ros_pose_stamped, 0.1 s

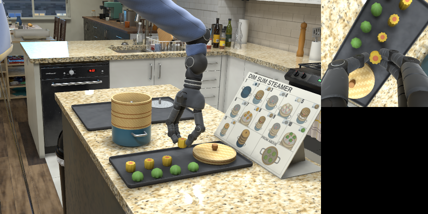R 821 -491 89, -17 -17 -97, -68 73 -1, 24, tips 0 -24 177, 15 22 178, -15 23 178. Base. Camera 501 -1705 583, 18 94 -29, 98 -18 3
pose: {position: {x: 0.8207, y: -0.4914, z: 0.0889}, orientation: {x: 0.364, y: -0.924, z: 0.048, w: 0.109}}
gripper: {position: 0.0240}
thumb: {thumb_x: 0.0000, thumb_y: -0.0239, thumb_z: 0.1767}
index: {index_x: 0.0152, index_y: 0.0219, index_z: 0.1778}
middle: {middle_x: -0.0152, middle_y: 0.0232, middle_z: 0.1783}
base: {forward: 0.0000, left: 0.0000, turn_left: 0.000}

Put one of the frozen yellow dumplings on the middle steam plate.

pose: {position: {x: 0.7984, y: -0.4661, z: 0.1314}, orientation: {x: 0.363, y: -0.923, z: 0.057, w: 0.118}}
gripper: {position: 0.0094}
thumb: {thumb_x: 0.0000, thumb_y: -0.0207, thumb_z: 0.1759}
index: {index_x: 0.0152, index_y: 0.0213, index_z: 0.1772}
middle: {middle_x: -0.0152, middle_y: 0.0204, middle_z: 0.1776}
